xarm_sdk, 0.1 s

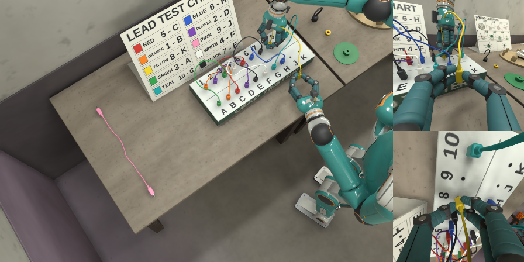R 615 -67 81, -13 19 -97, -99 -3 13, 1, tips 0 -11 144, 12 12 146, -12 3 145. L 444 -12 102, 77 -62 -16, -63 -78 0, 9, tips 0 14 145, 12 -11 147, -12 -11 147. Base. Camera 326 696 1351, 21 -24 -95, -77 -64 0
right.set_servo_cartesian([615.4, -67.5, 81.2, 172.7, 11.4, -89.6])
right.set_gripper_position(7)
right.move_thumb(0.0, -10.6, 144.4)
right.move_index(11.5, 11.6, 146.3)
right.move_middle(-11.5, 3.3, 145.2)
left.set_servo_cartesian([444.1, -11.6, 102.5, -179.7, -80.8, -39.2])
left.set_gripper_position(58)
left.move_thumb(0.0, 14.5, 144.7)
left.move_index(11.5, -11.3, 146.7)
left.move_middle(-11.5, -11.2, 146.6)
base.move(0.0, 0.0, 0.0)

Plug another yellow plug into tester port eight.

right.set_servo_cartesian([615.1, -67.3, 80.2, 172.6, 11.4, -89.6])
right.set_gripper_position(0)
right.move_thumb(0.0, 2.2, 138.5)
right.move_index(11.5, -6.1, 137.6)
right.move_middle(-11.5, 1.2, 144.3)
left.set_servo_cartesian([444.3, -11.5, 102.4, -179.7, -80.8, -39.2])
left.set_gripper_position(0)
left.move_thumb(0.0, 4.9, 140.9)
left.move_index(11.5, -1.5, 142.7)
left.move_middle(-11.5, -4.0, 143.7)
base.move(0.0, 0.2, 0.0)
